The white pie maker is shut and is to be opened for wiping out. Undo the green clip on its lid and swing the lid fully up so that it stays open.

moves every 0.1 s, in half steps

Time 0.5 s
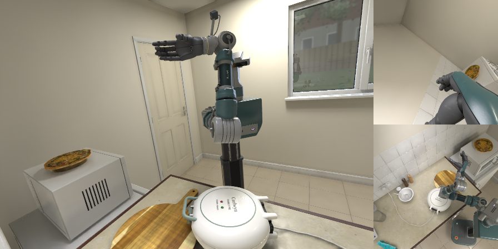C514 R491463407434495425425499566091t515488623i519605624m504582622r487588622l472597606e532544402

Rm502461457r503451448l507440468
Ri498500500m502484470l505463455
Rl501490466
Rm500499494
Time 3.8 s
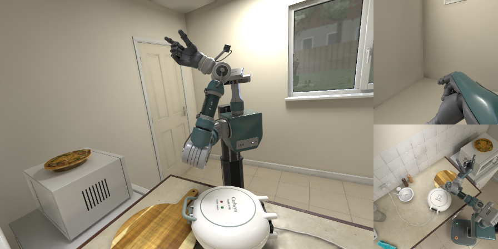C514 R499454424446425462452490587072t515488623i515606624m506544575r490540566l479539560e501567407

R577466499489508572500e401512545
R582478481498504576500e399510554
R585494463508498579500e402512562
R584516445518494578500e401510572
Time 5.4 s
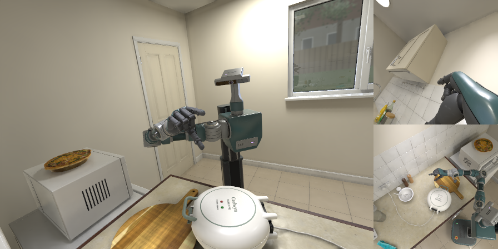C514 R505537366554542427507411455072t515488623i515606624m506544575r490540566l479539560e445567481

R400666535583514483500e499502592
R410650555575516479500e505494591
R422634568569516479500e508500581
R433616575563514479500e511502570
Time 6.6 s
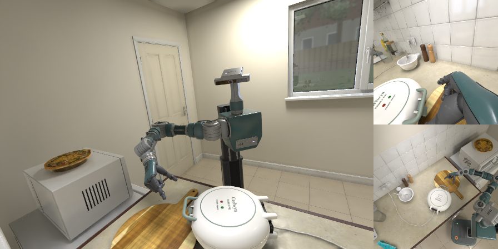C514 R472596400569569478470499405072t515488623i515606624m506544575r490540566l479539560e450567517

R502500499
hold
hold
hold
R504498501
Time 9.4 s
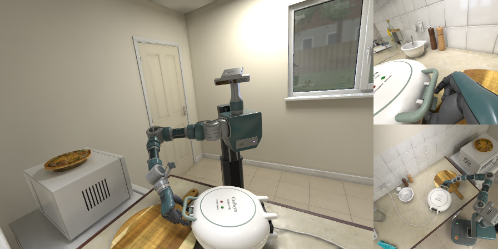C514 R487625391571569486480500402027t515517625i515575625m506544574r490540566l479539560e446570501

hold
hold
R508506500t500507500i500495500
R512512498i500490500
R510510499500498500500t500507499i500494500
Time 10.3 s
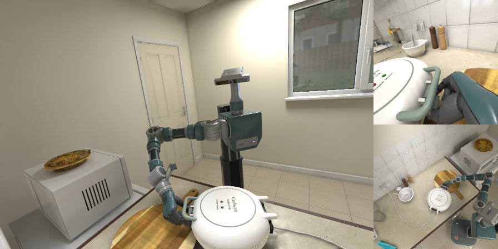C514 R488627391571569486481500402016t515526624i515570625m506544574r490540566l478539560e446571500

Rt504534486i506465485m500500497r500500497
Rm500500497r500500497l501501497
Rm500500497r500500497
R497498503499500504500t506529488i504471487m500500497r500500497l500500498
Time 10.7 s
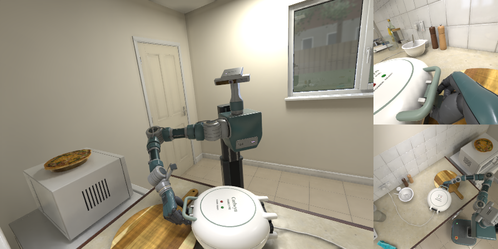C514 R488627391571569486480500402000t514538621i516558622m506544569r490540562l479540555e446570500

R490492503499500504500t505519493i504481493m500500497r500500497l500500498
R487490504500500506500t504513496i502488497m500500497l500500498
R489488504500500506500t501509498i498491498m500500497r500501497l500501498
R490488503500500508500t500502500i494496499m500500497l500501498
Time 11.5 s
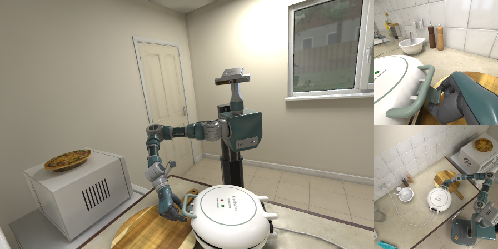C514 R483625392563576487480499402003t518534623i516560624m506545563r490541557l478542551e446567501

R499492502t498497501i499502501m500500503r499501502l501499502
Ri500501501m500499504r500500503l501499503
Rt499499500i500501500m500499504r500499503l501499503
R504496501m500500502
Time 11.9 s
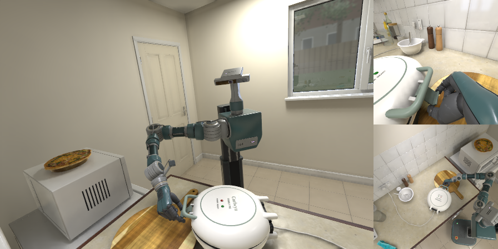C514 R482624392563577487480499402009t516530624i515565625m506543567r490542560l479541554e446567502

R502494501m500501499r500500499l500500499
R499492502498498501500t501501500m500500498
R494488506490494503500t501501500i500499500m500500498
R490484507481488508500t501500500i500500499
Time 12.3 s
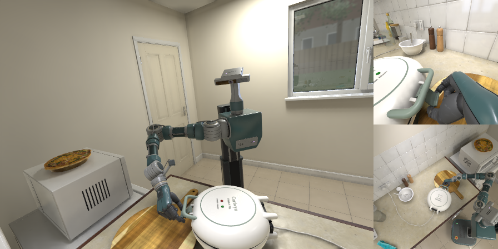C514 R482623392563577486482497402013t516528624i515568626m506544565r490542559l478541553e446568502

R486480510474484510500t500499500i500500499
R483478514470482511500t500495499i501502499m500500501l500500501
R486478515470480511500t500493499i501504500m500500505r500500502l500500502
R491480513470480511500t499494500m500500506r500500504
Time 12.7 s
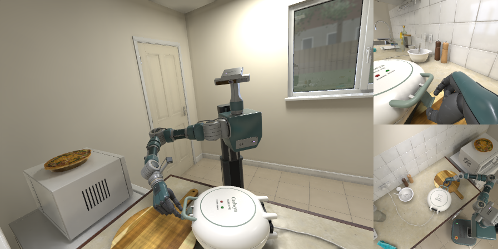C514 R478619394559578478496475403020t516523624i515571625m506544567r490541559l478540554e448577509

R495482512470480511500i500502500m500500506l500500502
R496482514470480511500m500500504r500500503
R496482516470480511500m500500503l500500502
R498482515470480511500r500500502
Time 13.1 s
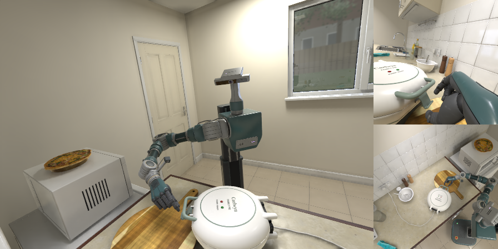C514 R477615396557577470511457410024t515520624i515573625m506544573r490541563l478540556e451588513

R500482515470480511500l500500502
R502484514471480513500r500499501
R504484511470480511500r500499501
R505486511470480511500r500499501l501499501
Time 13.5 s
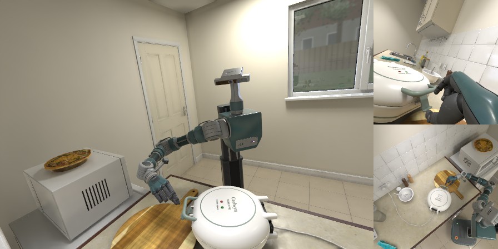C514 R477611399555573460530438427024t515520624i515573625m506544574r490541565l478540558e454598514

R505488511470480511500l501499501
R507490510470480511500
R509492510470480511500
R511494507470480511500
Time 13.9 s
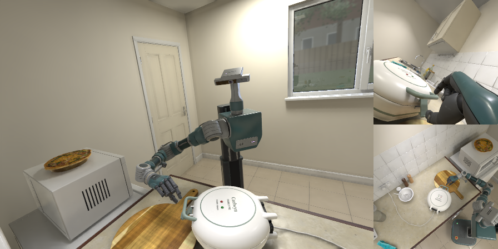C514 R478609401556568452545427449024t515520624i515573625m506544574r490540566l479539559e457606512

R512496507470480511500
R512496505470480511500
R513500502472480513500
R515502500472480513500
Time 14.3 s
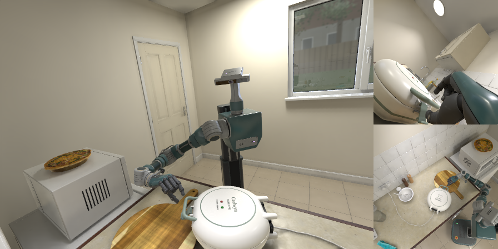C514 R480608401558561446557422473024t515520624i515573625m506544574r490540566l479539559e458611507

R516506497474482510500
R515506495477486507500
R511504496487492504500
R506502498495496504500
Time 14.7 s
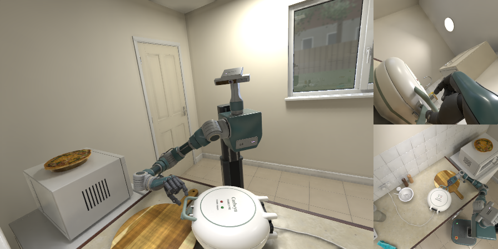C514 R483609400560555443563423492024t515520624i515573625m506544574r490540566l479539559e459615503

hold
hold
R511508496t500503500i500499501
R520518490t500505500i500497501
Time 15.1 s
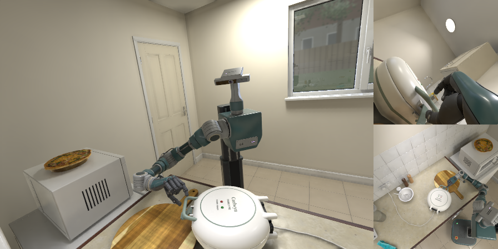C514 R483610400560556443564424493023t515520624i515573625m506544574r490540566l479539559e459615502

R521518487t500505500i500496500
R515510489t500504500i500494500
R509504495t500504500i500494500
Rt500504500i500495500
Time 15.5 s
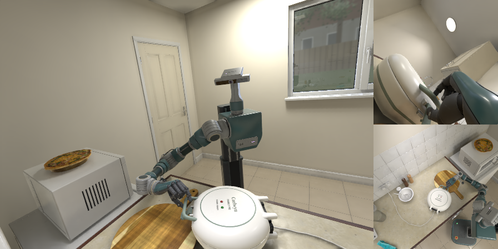C514 R486613397560556443564424493014t515526624i515567626m506544574r490540566l479539559e459616501

Rt500504500i500494500
Rt500504500i500494500
Rt499504500i500494500
Rt500504500i501494500
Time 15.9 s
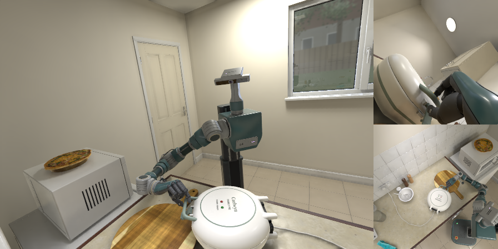C514 R486613398560556443564424493006t515531624i516560626m506544574r490540566l479539559e459616501

Rt500504500i501494500
Rt500505500i501494500
Rt500505500i500497500
R502498501t500505500i500499499
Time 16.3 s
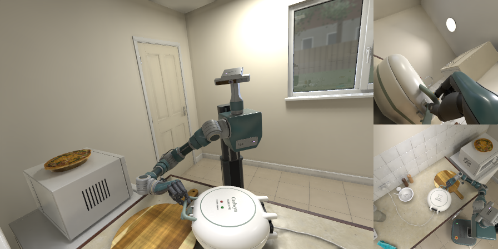C514 R487613398560556443564424493000t515536625i516556627m506544574r490540566l479539559e459616501

R504490501501500504500t500501499i501494498
R506478500500500508500t501514495i503481493m500500499r500500499l500500499
R512458498500500515500t503529487i506470486m500500497r500500497l500500497
R516438499502500520500t504540479i507465480
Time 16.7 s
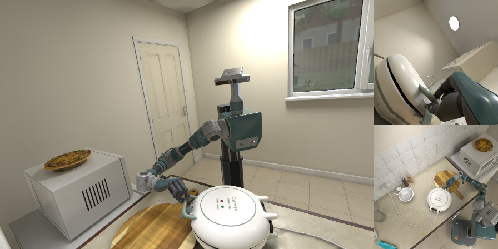C514 R488609397557560443569428492000t516535625i517550625m506544573r490540565l479539558e457613501

R523422499502500529500i507468481m500500497r500500497l501501498
R529412499504500532500i507468480m500500497r500500497l501501498e468444478
R539404498502500535500t504537480m500500497r500500497l501501498e468440470
R546404499503500537500t504536481i507467480m500500497r500500497l500500498e470434457
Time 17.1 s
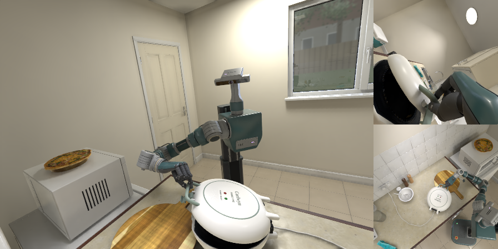C514 R493592397542573445583445491000t516537624i517550625m506544569r490540561l479541555e451600497

R554408498504500539500e473430447
R560412496504500539500m500500497r500501497l500500498e478426436
R566416497503500537500
R572420497503500537500t504536480m500500497l500501498
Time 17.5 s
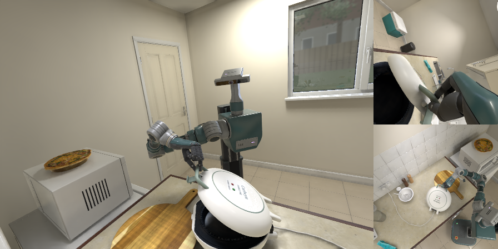C514 R505575395519583448595472490000t516537624i517551625m507544565r490541558l479541552e446584483

R576426495504500539500m500501498r499501499
R580432496504500539500
R586438494503500537500
R589444496505500536500t504535481m500500499r500501499
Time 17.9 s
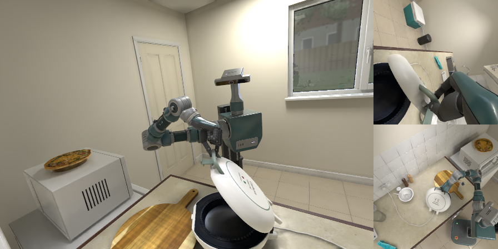C514 R521561393494587450599500489000t516538624i517551625m507545563r490542557l478541551e449562463

R592450495505500536500e556386416
R596456493503500537500e571384424
R599464495504500539500e585390428
R601470494503500537500e597398435
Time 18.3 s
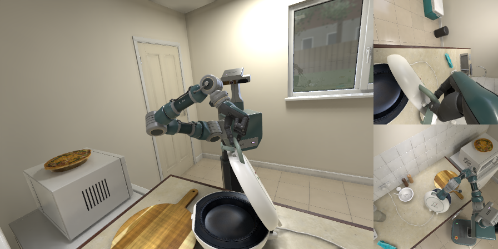C514 R539553391470583454595528489000t516538624i517551625m507545562r490542556l478541551e464537445

R599476495503500537500e606408442
R594484494502500535500e611422451
R589490496503498530500e607438459
R579494497502498529500e599452468
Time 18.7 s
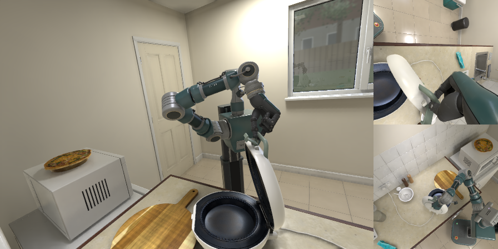C514 R559550389450574456585552490000t516538624i517552625m507545562r490542556l478541551e488519434

R566498498501500525500e589466475
R557496501502500520500e576476481
R547496502502500514500e560484486
R538498501502500512500e549488489
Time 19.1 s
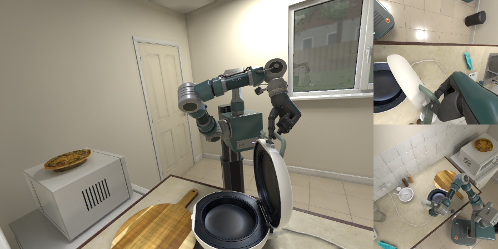C514 R570551388438566457576565491000t516539623i517552625m507545562r490542556l478541551e505513430

R528498502500500508500e538494493
R522496504500498506500e525496494
Re513498496
R508492506
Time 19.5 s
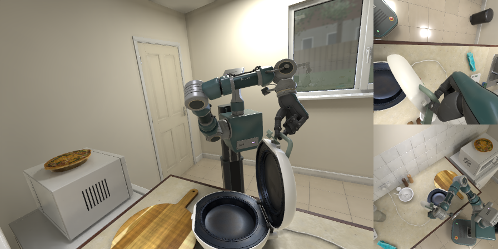C514 R574551387435563457572569492000t516539623i517552626m507545562r490542556l478541551e511512428

hold
hold
R506498505t501519493i503481492
R506496506t500501500i500499500
Rt500499500i499500500
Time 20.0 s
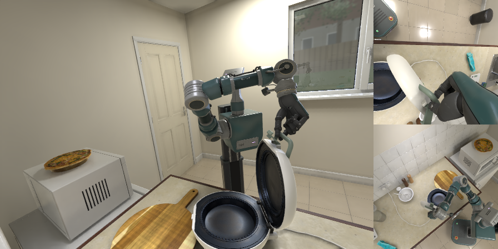C514 R574551387436563457572569492000t516538624i517554626m507545562r490542556l478541551e511512428

R506494506t500499499i500499499
R511490509t500498499i500498498
R518482518t500498500i501498499
R525468532t500491501i500505498m500499504r500500503l500499502
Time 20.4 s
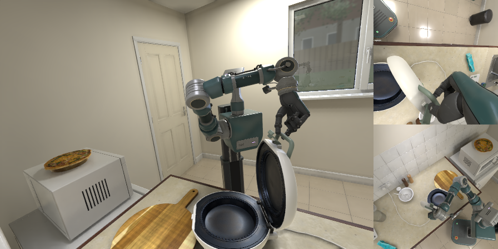C514 R575550388436563457572569492002t516535623i516560627m507545562r490542556l478541551e513511429

R524458545t499487501i499511497r500499504l500498505
R512462561t500483501i499518498m500499508r500497505l500499504e508476527
R497466572t499482500i499518500r500499505e492476534
R482474572t500486500i500513501m500500506r500500504l501500502e480482529
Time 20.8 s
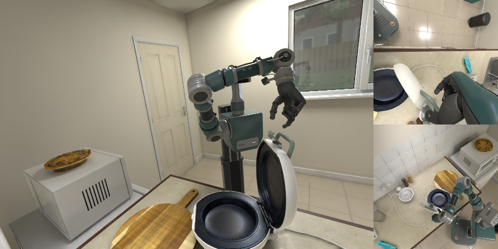C514 R578541401436563456572569492028t515517625i515576624m507543570r490540562l478540556e514506434

R476484566t500493500i500507501r500501503e474488523
R477492553m500500502r500500502l500500502e475492520
R482494543r500500502l500500502
R491496526
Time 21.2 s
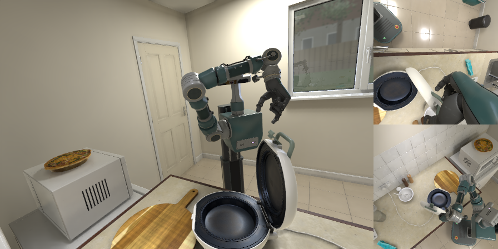C514 R573539412436563456572569492038t515510625i515583625m507543574r490540565l478540558e508504439

Rm500500501
Rl501499501
hold
hold
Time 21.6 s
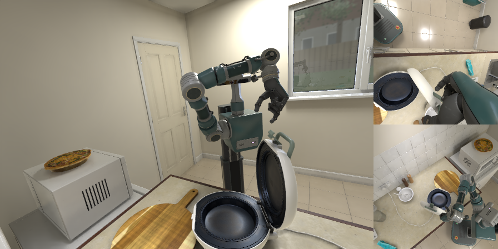C514 R573539413436563457572569492038t515510625i515583625m507543574r490540566l479539560e508504439

hold
R502498506
hold
R504500505
hold
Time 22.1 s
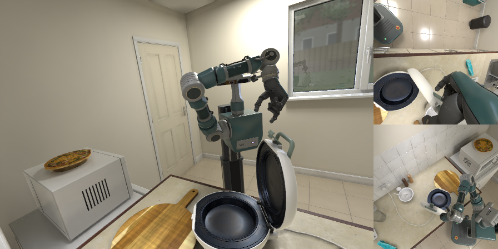C514 R573539414436563457572569492038t515510625i515583625m507543574r490540566l479539560e508504440

hold
hold
hold
hold
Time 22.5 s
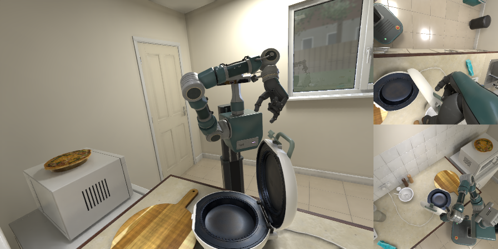C514 R573539414436563457572569492038t515510625i515583625m507543574r490540566l479539560e508504439

hold
hold
hold
hold
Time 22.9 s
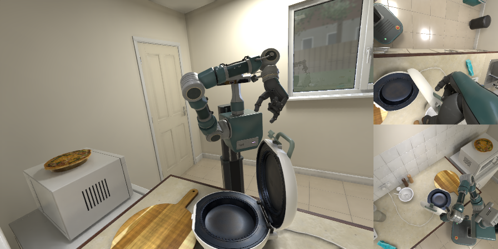C514 R573539414436563457572569492038t515510625i515583625m507543574r490540566l479539560e508504439

done
